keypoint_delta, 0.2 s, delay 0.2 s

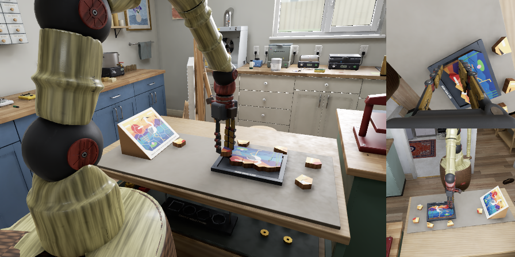R 105 423 847, 0 100 0, 78 -1 63, 44. Base. Camera 1359, -1 38 93, 100 3 0

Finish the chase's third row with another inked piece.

R497500500507499506494500496 B500500500
